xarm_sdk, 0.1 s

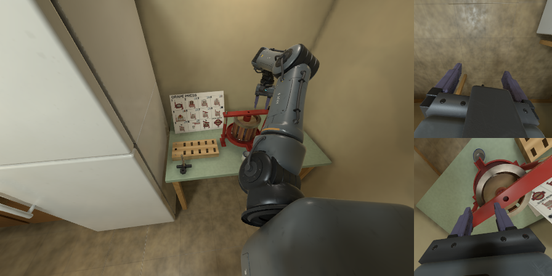R -100 -817 1067, -2 10 -99, 95 -30 -5, 50. L 350 160 772, 0 0 -100, 0 -100 0, 94. Base. Head -85 46. Camera 166 -80 1531, 5 -69 -72, -100 -8 0
right.set_servo_cartesian([-100.0, -817.3, 1066.6, -176.9, -5.2, 72.1])
right.set_gripper_position(448)
left.set_servo_cartesian([350.2, 159.5, 772.3, -180.0, 0.0, 0.0])
left.set_gripper_position(850)
base.move(0.0, 0.0, 0.0)
head.move(-85.5, 46.1)

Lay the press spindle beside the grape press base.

right.set_servo_cartesian([-79.8, -806.0, 1067.6, -177.4, -7.0, 81.2])
left.set_servo_cartesian([350.1, 159.6, 772.2, -180.0, 0.0, 0.0])
head.move(-85.3, 46.1)
